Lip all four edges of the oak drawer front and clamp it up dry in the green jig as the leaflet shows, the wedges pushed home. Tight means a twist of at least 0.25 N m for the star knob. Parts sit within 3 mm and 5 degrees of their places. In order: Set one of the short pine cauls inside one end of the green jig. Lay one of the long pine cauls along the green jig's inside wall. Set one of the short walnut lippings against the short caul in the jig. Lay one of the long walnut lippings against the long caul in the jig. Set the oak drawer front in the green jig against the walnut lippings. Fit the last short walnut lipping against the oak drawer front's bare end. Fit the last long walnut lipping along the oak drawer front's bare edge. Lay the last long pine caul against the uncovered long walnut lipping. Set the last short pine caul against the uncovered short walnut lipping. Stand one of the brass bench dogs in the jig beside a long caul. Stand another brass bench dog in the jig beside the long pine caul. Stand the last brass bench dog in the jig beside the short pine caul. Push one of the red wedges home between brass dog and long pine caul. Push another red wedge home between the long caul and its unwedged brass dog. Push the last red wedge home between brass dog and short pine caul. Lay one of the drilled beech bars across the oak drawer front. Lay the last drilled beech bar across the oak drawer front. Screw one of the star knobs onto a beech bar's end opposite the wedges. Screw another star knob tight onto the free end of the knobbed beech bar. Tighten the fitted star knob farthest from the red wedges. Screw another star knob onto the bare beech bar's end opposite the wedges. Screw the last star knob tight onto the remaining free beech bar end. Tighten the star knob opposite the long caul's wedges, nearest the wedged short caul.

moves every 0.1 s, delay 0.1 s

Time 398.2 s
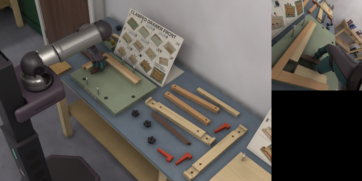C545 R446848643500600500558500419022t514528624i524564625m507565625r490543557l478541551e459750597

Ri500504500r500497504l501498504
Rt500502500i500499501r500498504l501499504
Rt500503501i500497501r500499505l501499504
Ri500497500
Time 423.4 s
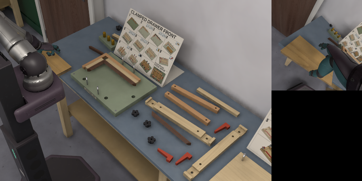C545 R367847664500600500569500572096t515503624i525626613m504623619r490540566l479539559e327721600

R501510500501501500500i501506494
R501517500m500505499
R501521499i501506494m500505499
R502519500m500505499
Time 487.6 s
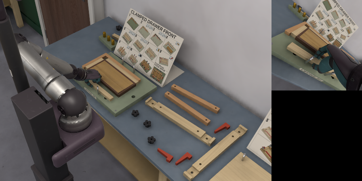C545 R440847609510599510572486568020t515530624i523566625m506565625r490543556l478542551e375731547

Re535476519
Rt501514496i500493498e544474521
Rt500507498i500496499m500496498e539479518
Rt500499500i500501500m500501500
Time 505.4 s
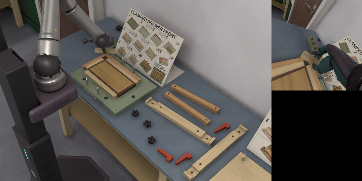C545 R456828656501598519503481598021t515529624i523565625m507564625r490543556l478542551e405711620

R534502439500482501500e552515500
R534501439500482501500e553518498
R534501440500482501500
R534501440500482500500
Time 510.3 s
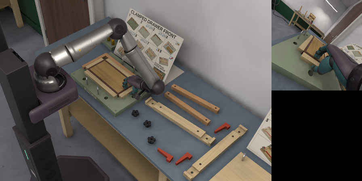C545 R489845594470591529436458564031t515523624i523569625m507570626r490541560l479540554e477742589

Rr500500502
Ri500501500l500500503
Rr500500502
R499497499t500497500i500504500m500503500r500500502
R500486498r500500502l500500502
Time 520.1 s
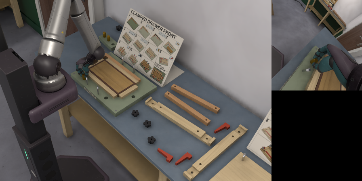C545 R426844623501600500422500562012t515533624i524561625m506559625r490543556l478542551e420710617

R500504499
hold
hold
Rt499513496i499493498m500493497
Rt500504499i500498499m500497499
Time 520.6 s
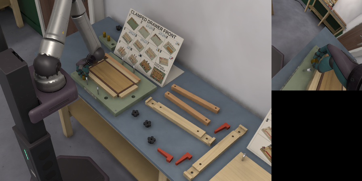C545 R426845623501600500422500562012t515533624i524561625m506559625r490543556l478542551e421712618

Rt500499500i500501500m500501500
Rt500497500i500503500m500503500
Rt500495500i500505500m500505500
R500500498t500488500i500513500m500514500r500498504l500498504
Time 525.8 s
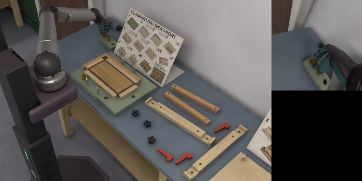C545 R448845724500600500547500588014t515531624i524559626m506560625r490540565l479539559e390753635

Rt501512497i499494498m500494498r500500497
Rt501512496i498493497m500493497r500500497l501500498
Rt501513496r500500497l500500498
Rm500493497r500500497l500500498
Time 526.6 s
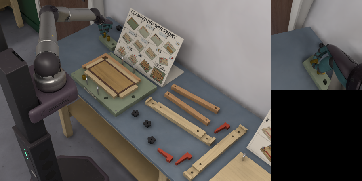C545 R448845724500600500547500588012t515532624i524558625m506559625r490540558l479540553e390753635

R500489498t500513496r499501499l500501499
R500479498
R500465499
R500456499i499494498r500502499l500501499
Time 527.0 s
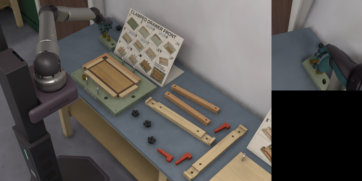C545 R448843724500600500547500588012t515532624i524558625m506559625r490541557l478541552e389751634

R500450498t501515496i499493498m500492497
R500450498t501517494i498492497m500491496
R500457498t502519494i498491497m499490496
R500468498m499489495
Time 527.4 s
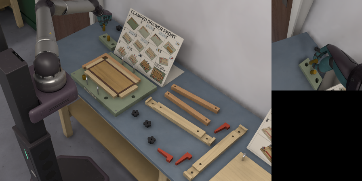C545 R448827724500600500547500588012t515532624i524558625m507560625r490543556l478542551e387743633

R500480499
hold
hold
hold
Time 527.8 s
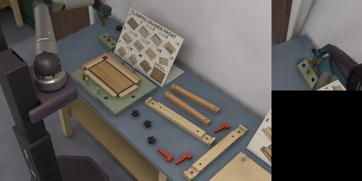C545 R448819724500600500547500588011t515532624i524558625m506559625r490543556l478542551e386739632

hold
R499486498e501492498
R499473498
R500464498
R500465498
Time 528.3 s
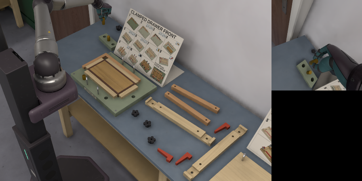C545 R448815724500600500547500588011t515532624i524558625m506559625r490543556l478542551e386737631

R500476498
R500487499
hold
hold
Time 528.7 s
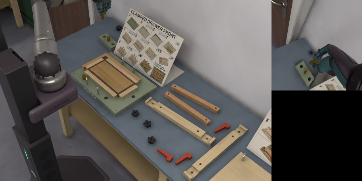C545 R448806724500600500547500588011t515532624i524558625m506559625r490543556l478542551e385733630

hold
R500490498
R500481498
R500469498
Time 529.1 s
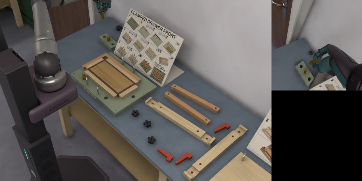C545 R448805724500600500547500588011t515532624i524558625m506559625r490543556l478542551e385733629

R500464498
R500465498
R500473498
R500483499
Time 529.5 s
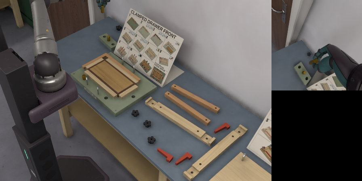C545 R448794724500600500547500588011t515532624i524558625m506559625r490543556l478542551e385729628

hold
Rt501519493i498492497
R500498498
hold
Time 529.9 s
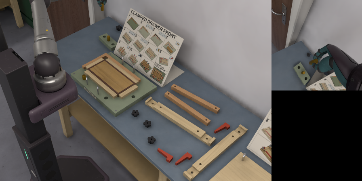C545 R448791724500600500547500588011t515532624i524558625m506559625r490543556l478542551e385727627

hold
hold
R501502485500497500500
R503506469500494500500
R504511451500490500500
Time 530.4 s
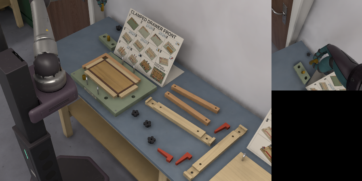C545 R448792722500600500546500589011t515533624i524558625m506559625r490543556l478542551e385727627

R504515439500487500500e505454475
R504518433500486500500
R504519431500486500500
R504519431500485500500
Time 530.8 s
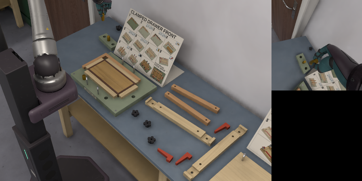C545 R450798702500600501533500595011t515533624i524558625m506559625r490543556l478542551e386712619

R504518431499485500500
R504518431499485500500
R505518431499485500500
R505518432500485500500
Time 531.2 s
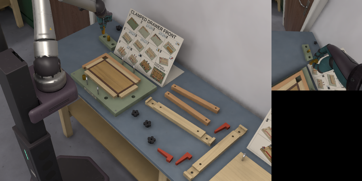C545 R451804678500600500516500599011t515533624i524558625m506559625r490543556l478542551e395699609

R505518432500484500500e522489489
R505518432500484500500e521493493
R504518431500485500500e521497496
R505518431500485500500
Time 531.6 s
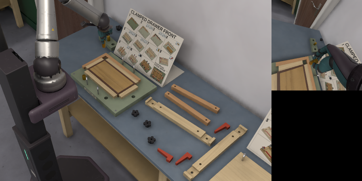C545 R453811655500600500498500600011t515533624i524558625m506559625r490543556l478542551e403694605

R505518431500485500500i499493497m499488494
R505518432500485500500
R505518432499485500500
R505518432499485500500
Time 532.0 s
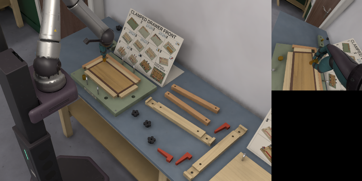C545 R455818632500600501480499598011t515533624i524558625m505559625r490543556l478542551e412694604

R505518431499486500500
R505518431500486501500e542520506
R505519431500486501500
R504520433500485501500t500518494i499493498
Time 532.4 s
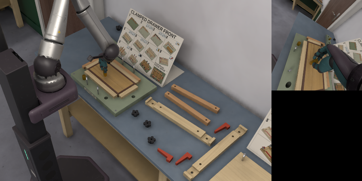C545 R457824608500600500464500593011t515533624i524558625m505559625r490543556l478542551e425699605

R504521437500486500500
R503524450500489500500
R502525465500493500500
R501519482499496500500
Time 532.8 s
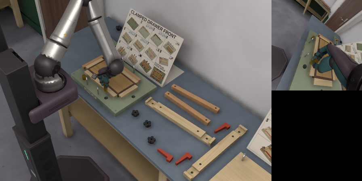C545 R458832588500600500450499587011t515533624i525558625m505559625r490543556l478542551e442708605

R500509492
hold
hold
hold
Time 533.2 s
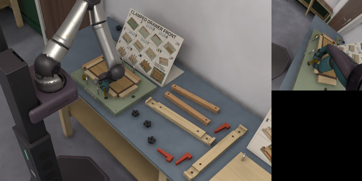C545 R458836585500600500448500585011t515533624i525558625m505559625r490543556l478542551e447713605

hold
hold
hold
R500500500
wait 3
R499499499
R499501499
R499504499
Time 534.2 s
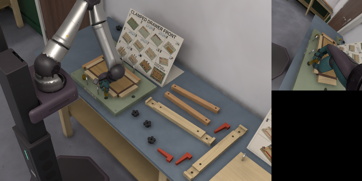C545 R458836585500600499448500585011t515533624i525558625m505559625r490543556l478542551e447713606

R499506498
R499506498
R499506498
R499506499
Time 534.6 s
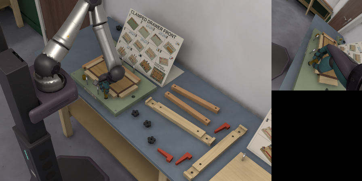C545 R458838585500600499448500585011t515533624i525558625m505559625r490543556l478542551e448715606

R499506499
R499506499
R499506499
R499507499
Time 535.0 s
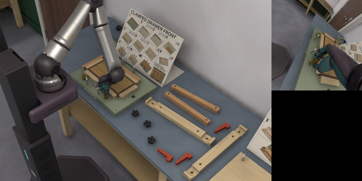C545 R458840585500600499448500585011t515533624i525558625m505559625r490543556l478542551e450717606

R500507499t499518494i498495499m501488494
R500507499
R500506499
R499506499
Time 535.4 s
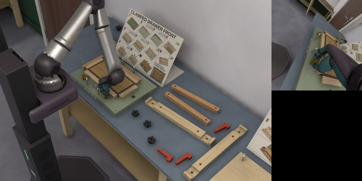C545 R458843585500600499448500585011t515533624i524558626m506560625r490543556l478542551e451719607

R499506499
R500506499
R500504499
hold
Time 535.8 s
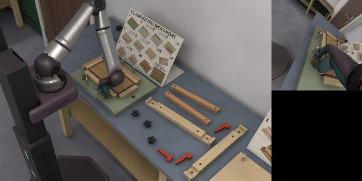C545 R458845585500600499448500585011t514533624i524558626m506560625r490543556l478542551e453721607

hold
Rt500514495i499496498m499490495
Rt500505499i500499500m500497499
Rt500499500i500501500m500501500
Rt500497500i500503500m501503500
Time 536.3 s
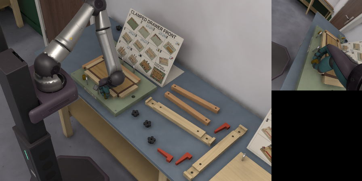C545 R458846585500600499448500585012t514532624i524558626m506560625r490543556l478542551e453722607

Rt500495500i500505500m500505500
Rt500487500i500516500m500514500r500498504l500498504
Rt501490500i500513500m500511500r500499504l500499503
Rt501495500r500498507l501498505
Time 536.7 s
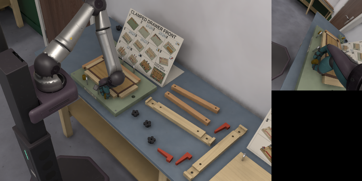C545 R458846585500600499448500585026t514525624i524566626m506567625r490542557l478541552e453722607

Rm500501500l500500503
Rr500500503l500500503
R499497499i499500500r500500502l500500502
R499487500r500500502
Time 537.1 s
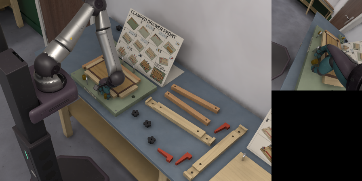C545 R458846585500600499448500585039t515520624i524573626m506574625r490540563l478540557e453722607

R499475504e483479499
R500469518501501500500r500500501l501500501e472472502
R499471534500503500500
R499481549500504500500
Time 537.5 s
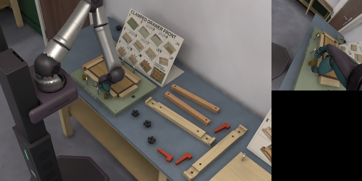C545 R458839587500600500448500586039t515520624i523573626m506574625r490540565l478540558e448716607

R498491559500505500500i501500500l500499501
R498498563501505500500
R498500564501505500500
R498500564501505500500
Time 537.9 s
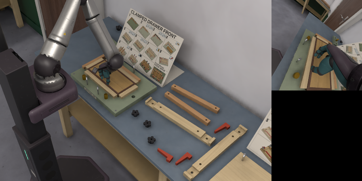C545 R458835606499600500453500588039t515520624i524573626m506574625r490540566l479539559e436709610

R498500565500505499500e473501513
R498500564500505499500e475503513
R498500564501505499500e478506513
R499500564501505500500
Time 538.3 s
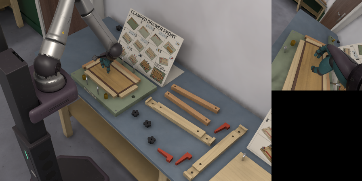C545 R457835629500600499458501591039t515520624i524573626m506574625r490540566l479539560e426709614

R499500564501505500500
R499500564501505500500
R498500564501505499500
R498500564501505499500
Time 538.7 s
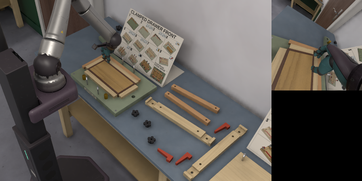C545 R457835652500600499464500593039t515520624i524573626m506574625r490540566l478539560e421712618

R498500564501505500500
R499500564501505500500
R499500564501505500500
R499500563501506499500
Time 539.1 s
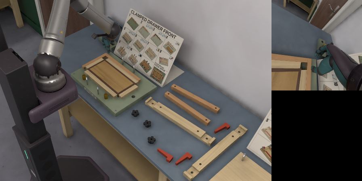C545 R456836675499600500469500595039t515520624i524573626m506574625r490540566l478539560e417718623

R498499563501505499500
R498499563501505499500
R499499561501505500500
R499500552501505500500
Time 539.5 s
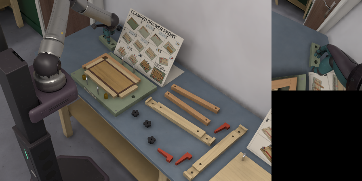C545 R456836697500600500475500597039t515520624i524573626m506574625r490540566l479539560e415727628

R499500540
R500499523
R500499510
hold
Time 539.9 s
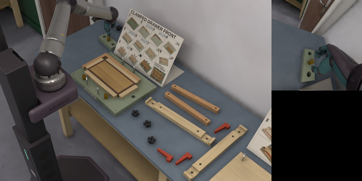C545 R455836713500600500479500598039t515520624i524573626m506574625r490540566l479539560e414737632

hold
hold
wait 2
R500499497
hold
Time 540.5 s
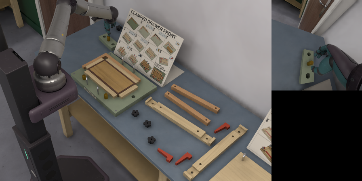C545 R455836714500600501479499598039t515520624i524573626m506574625r490540566l479539560e415738632

hold
hold
R499504498499501500500t500505500i500494500m500495500
R499510497
R499517497t500505500i500494500m500495500
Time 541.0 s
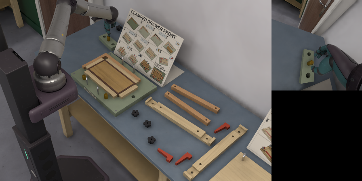C545 R456837714500600500480500598036t515521624i524572626m506572625r490540566l478539560e414738632

R500519498t500504500i500494500m500495500
R500517499t500504500i500494500m500495500
R500513499t500504500i500494500m500495500
Rt500505500i500494500m500495500
